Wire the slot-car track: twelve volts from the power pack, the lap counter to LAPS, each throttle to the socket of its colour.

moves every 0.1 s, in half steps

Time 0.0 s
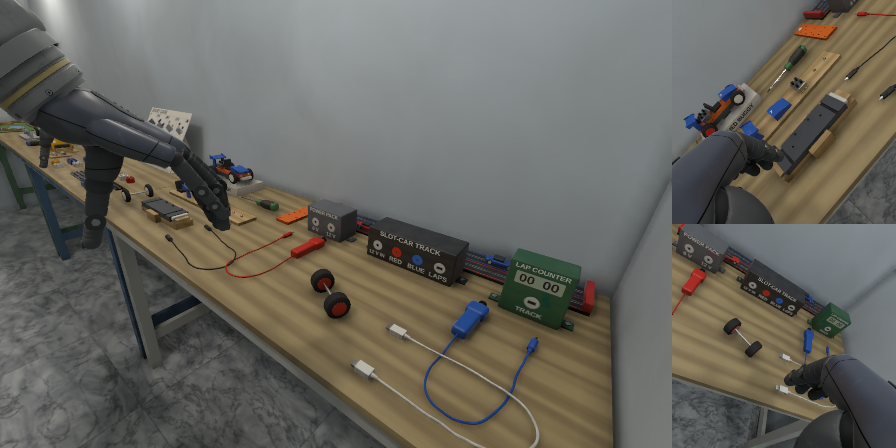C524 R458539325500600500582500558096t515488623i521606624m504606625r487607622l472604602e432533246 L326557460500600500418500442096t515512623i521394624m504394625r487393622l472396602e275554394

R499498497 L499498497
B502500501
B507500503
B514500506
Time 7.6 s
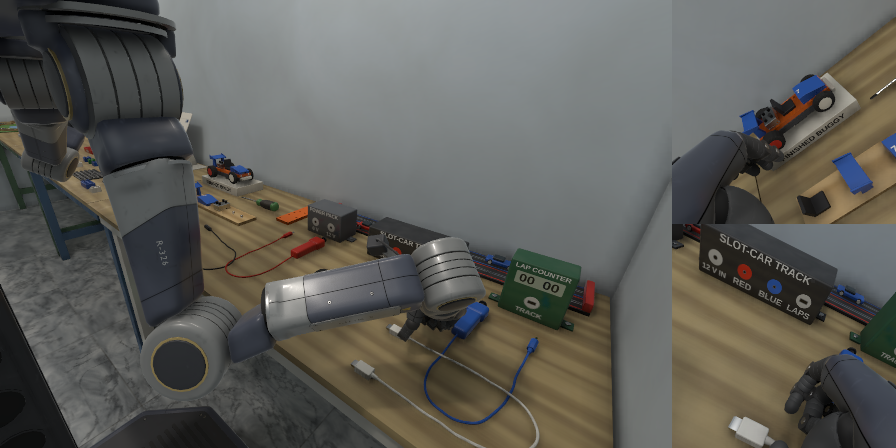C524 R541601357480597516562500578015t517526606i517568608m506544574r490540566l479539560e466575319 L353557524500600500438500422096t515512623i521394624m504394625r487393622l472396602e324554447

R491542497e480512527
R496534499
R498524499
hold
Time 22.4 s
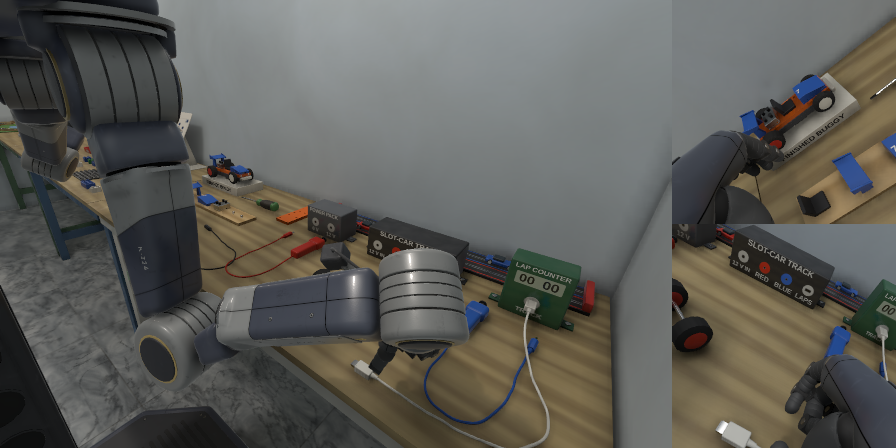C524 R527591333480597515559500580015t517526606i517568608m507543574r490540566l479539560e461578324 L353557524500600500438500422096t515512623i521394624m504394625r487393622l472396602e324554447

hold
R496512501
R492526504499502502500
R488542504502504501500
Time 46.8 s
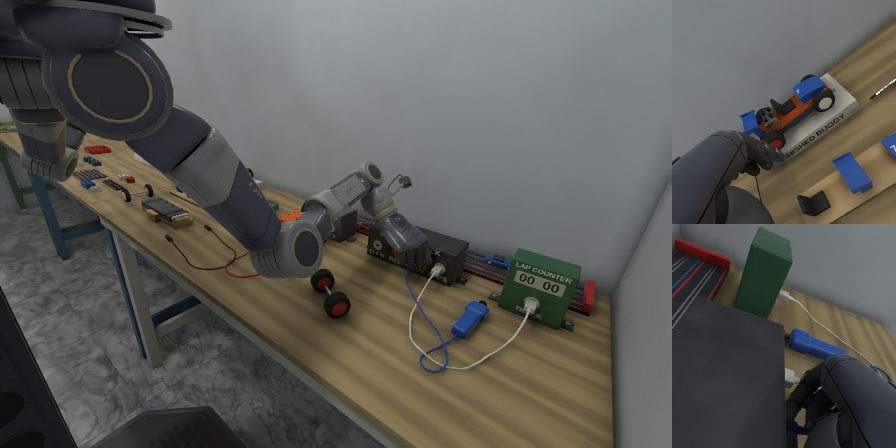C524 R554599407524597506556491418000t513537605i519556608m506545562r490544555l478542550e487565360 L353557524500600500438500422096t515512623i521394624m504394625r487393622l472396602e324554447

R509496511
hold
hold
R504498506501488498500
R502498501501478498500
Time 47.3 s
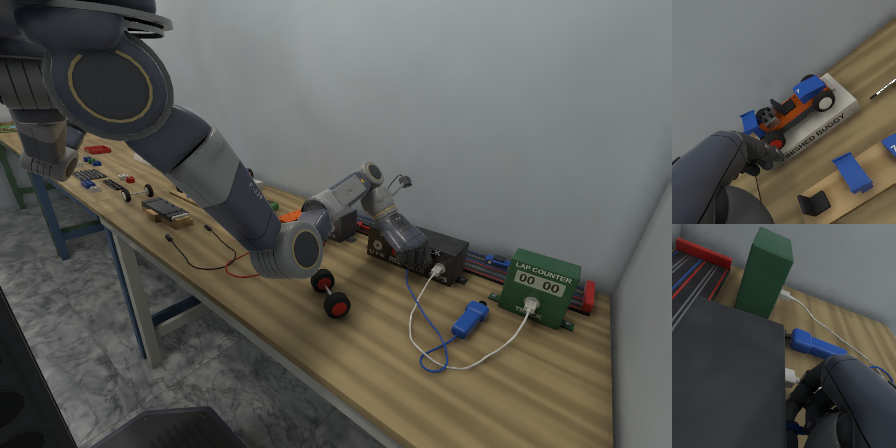C524 R554599407524597507558491419000t513537605i519556608m506545562r490544555l478542550e487566359 L353557524500600500438500422096t515512623i521394624m504394625r487393622l472396602e324554447

R499498496500476500500e496514469
R498500493500480500500
R497500495500486500500
Rt505525482
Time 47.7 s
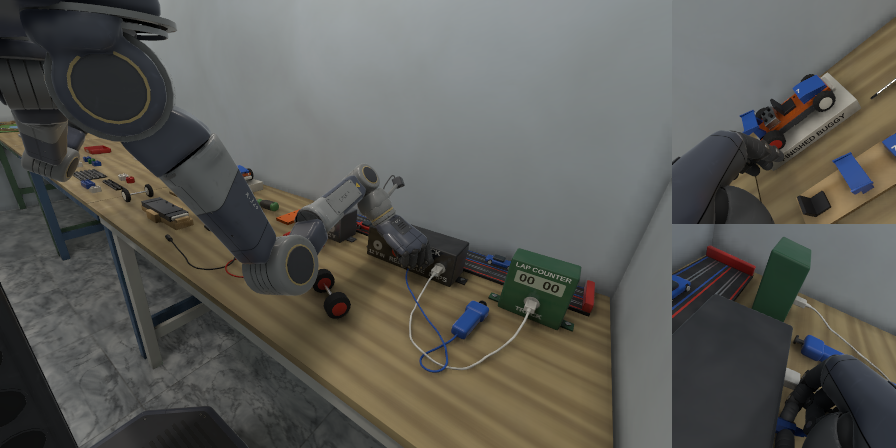C524 R554599407523597511569491428000t516536605i519556608m506545562r490544555l478542550e485569354 L353558524500600500438500421096t515512623i521394624m504394625r487393622l472396602e324554447

Rt504523484i505477482
Ri505477483
Rt503517490i504482489
R501498498t501506497i501493497
Rt500499500i499500500
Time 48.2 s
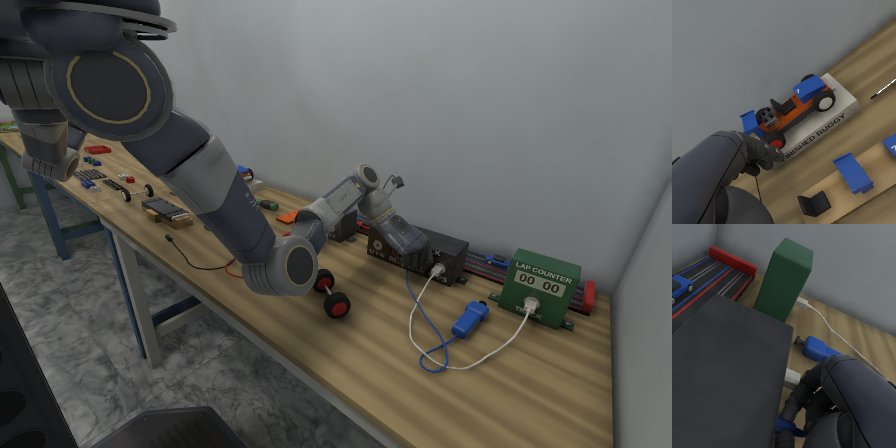C524 R554599407523597511569491429000t516536606i518556609m506545562r490544555l478542550e485569353 L353557524500600500438500422096t515512623i521394624m504394625r487393622l472396602e324554447

Rt500498500i500502500
R501500498t500497500i500502499
R501500498t500496500i500503499
Rt501493501i499507499m500499505r500498504l500498504
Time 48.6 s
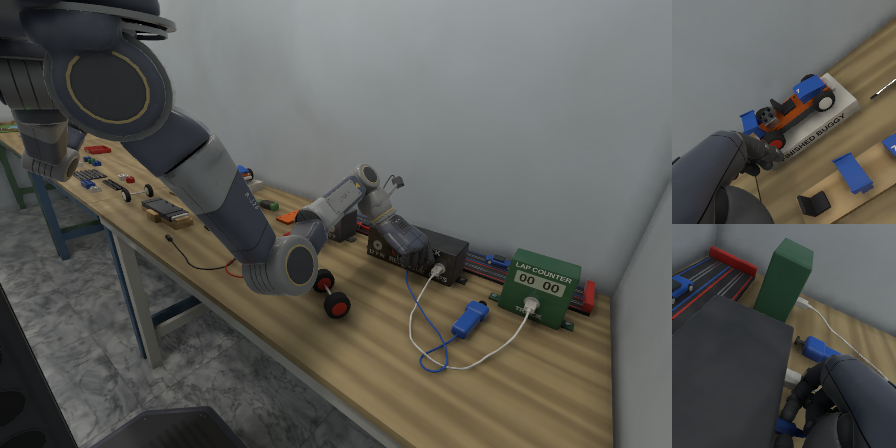C524 R554599407523597511570491429005t515532606i518559608m506545562r490544555l478542550e485569353 L353558524500600500438500422096t515512623i521394624m504394625r487393622l472396602e324554447

Rt501496500m500499506r500497506l500499503
Rt502499500i500504500m500501507r500496505l501498506
R499496497t501498500i500504500m500500506r500499505l500499502
R497484495m500500505r500500504l501498503
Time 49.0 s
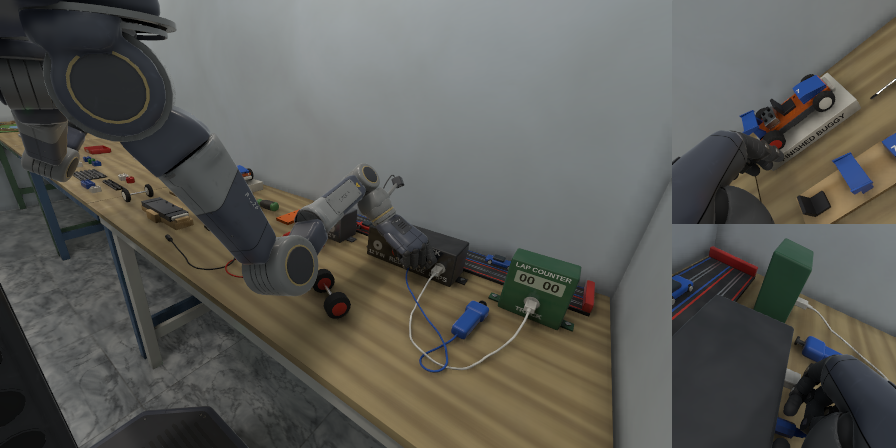C524 R554599407523597511570491429012t517528606i518565608m506545570r490540562l478540556e485569353 L353558524500600500438500422096t515512623i521394624m504394625r487393622l472396602e324554447

R494468494m500499504l501499503
R478454497r500500502
R458450507r500500502
R433470524502498501500l500500501
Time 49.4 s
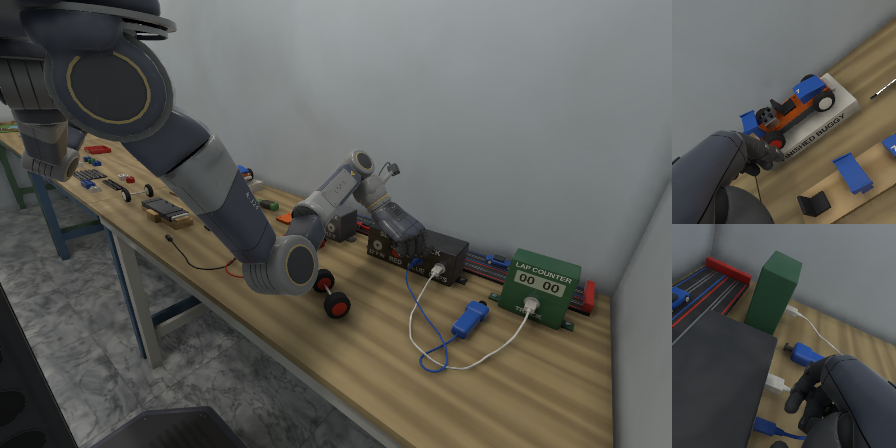C524 R549590407523597511570491429015t517526606i518568608m506544574r490540565l479539558e485569354 L353557524500600500438500422096t515512623i521394624m504394625r487393622l472396602e324554447

R415492539501496503500l500500501
R408502547501496503500
R408502549504496501500e484500524
R408504547504496501500e483500526
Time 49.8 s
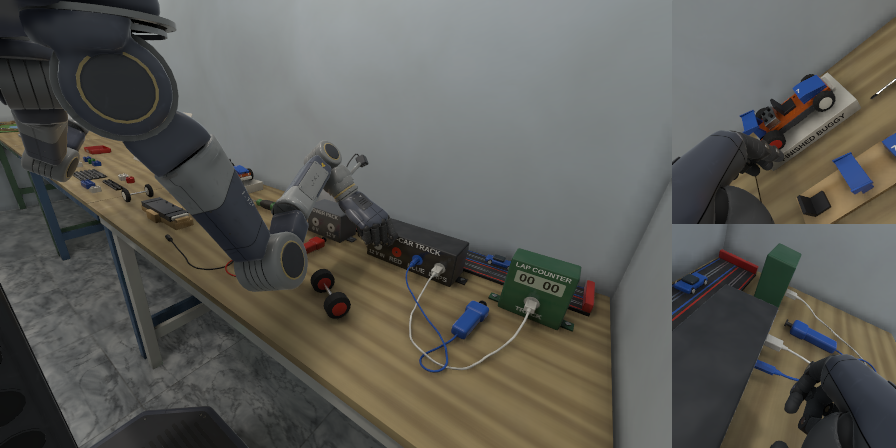C524 R529589417522597513572493431015t517526606i518568608m506544574r490540566l479539559e480570358 L353558524500600500438500422096t515512623i521394624m504394625r487393622l472396602e324554447

R408502547503496503500e455508540
R408502547501496503500e422518552
R408502547501496503500e407514551
R406504547501494503500e410508544
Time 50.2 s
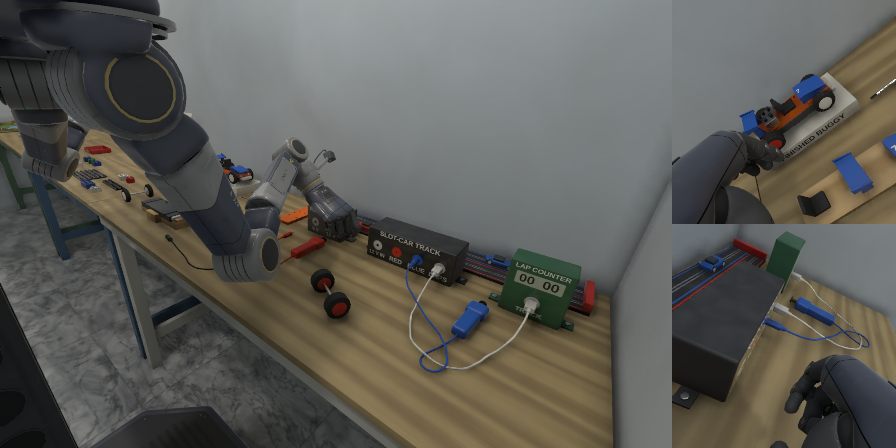C524 R509590428520597515574495432015t517526606i518568608m506544574r490540566l479539559e466573368 L353558524500600500438500422096t515512623i521394624m504394625r487393622l472396602e324554447

R406504547e417500540
R409504545504496501500e424494538
R408502547503496503500e429488535
R408502549503496503500e435482535
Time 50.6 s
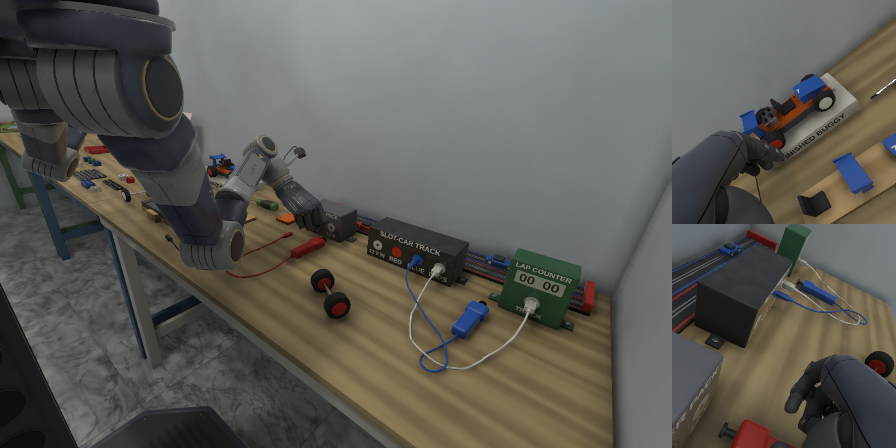C524 R489591439518597517576497435015t517526606i518568608m506544574r490540566l479539559e449572376 L353558524500600500438500422096t515512623i521394624m504394625r487393622l472396602e324554447

R408502547504496501500e443480532
R416502542502496501500e453480528
R429500535501496503500e464480526
R449500525e477484520
